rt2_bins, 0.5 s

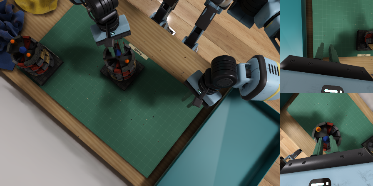R 507 -4 219, 19 32 -93, 87 -50 1, 22. L 481 286 162, 42 -9 -90, -20 -98 1, 18. Base. Camera 689 250 1080, -14 -12 -98, -63 77 -1

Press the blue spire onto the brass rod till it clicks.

0 129 130 115 128 128 128 254 128 128 128 128 128 128 213 128 128 128
